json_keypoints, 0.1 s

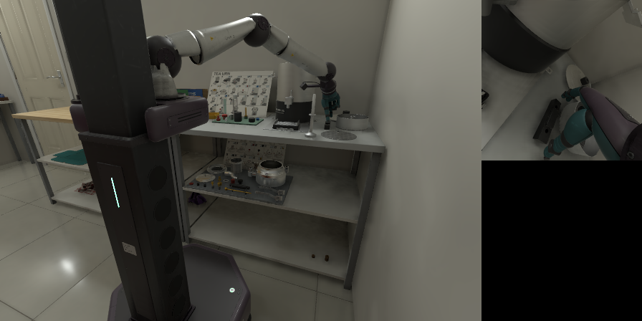R 690 -435 831, 0 -21 -98, 100 1 0, 96, tips 15 -12 123, 23 106 124, 6 107 125, -10 40 66, -21 39 60. Base. Camera -475 -471 1044, 85 37 -37, 39 -92 -2
{"arm": {"points": [689.7, -410.1, 948.6, 631.8, -435.8, 831.3, 747.8, -434.8, 831.2], "thumb": [14.9, -12.5, 122.9], "index": [23.3, 106.0, 124.1], "middle": [6.3, 107.0, 124.9], "ring": [-10.2, 40.0, 66.4], "little": [-21.3, 39.0, 59.6]}, "base": [0.0, 0.0, 0.000]}

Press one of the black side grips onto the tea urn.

{"arm": {"points": [690.1, -408.9, 949.3, 632.3, -434.6, 832.0, 748.3, -433.6, 832.0], "thumb": [15.1, -12.6, 122.9], "index": [23.4, 106.0, 124.1], "middle": [6.2, 107.7, 124.9], "ring": [-10.2, 40.1, 66.1], "little": [-21.2, 39.2, 60.0]}}
